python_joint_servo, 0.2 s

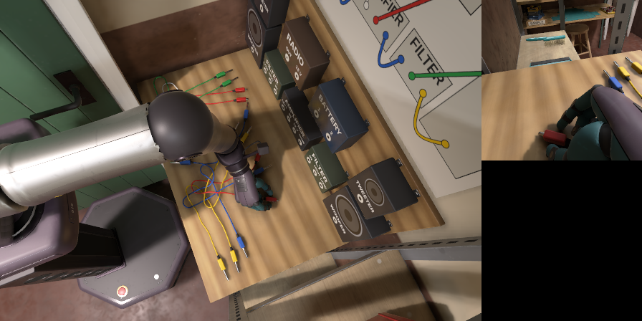R joints 7 81 15 85 82 -64 34, 574 -127 14, 56 -31 -77, -47 -88 0, 12, tips 16 28 124, 15 66 125, 7 43 75, -10 40 66, -21 39 59. Torso joints 839. Base. Camera 404 -234 892, 15 27 -95, 92 -38 4
arm.servo_j([0.118, 1.409, 0.268, 1.480, 1.439, -1.121, 0.588])
arm.gripper.move(0.012)
arm.move_thumb(0.016, 0.028, 0.124)
arm.move_index(0.015, 0.066, 0.125)
arm.move_middle(0.007, 0.043, 0.075)
arm.move_ring(-0.010, 0.040, 0.066)
arm.move_little(-0.021, 0.039, 0.059)
torso.move(0.839)
base.move(0.000, 0.000, 0.000)

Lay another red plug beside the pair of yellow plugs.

arm.servo_j([0.117, 1.412, 0.268, 1.478, 1.440, -1.121, 0.587])
arm.gripper.move(0.007)
arm.move_thumb(0.015, 0.033, 0.124)
arm.move_index(0.015, 0.061, 0.125)
arm.move_ring(-0.010, 0.040, 0.067)
arm.move_little(-0.022, 0.039, 0.060)
